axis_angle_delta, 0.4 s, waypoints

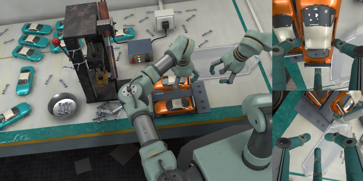R 495 -177 148, 29 30 -91, 96 -11 27, 38, tips 0 -27 147, 24 13 147, -23 13 147. L 566 -42 95, 11 -5 -99, 98 18 10, 73, tips 0 47 146, 41 -22 146, -35 -19 146. Base. Camera -247 322 1192, 61 -11 -79, -32 -94 -11

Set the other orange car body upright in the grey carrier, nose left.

right position: 0.0 0.0 0.0; rotation: 0.66 -0.61 -0.44 0.2; gripper: 3.9; thumb: 0.0 -0.1 0.0; index: 0.0 0.0 0.0; middle: 0.0 0.0 0.0
left position: 1.3 -1.3 -3.4; rotation: 0.35 0.64 0.69 9.6; gripper: 5.8; thumb: 0.1 -2.0 -0.4; index: -2.1 2.2 -0.8; middle: 1.2 0.7 -0.3
base: 0.0 0.0 0.0
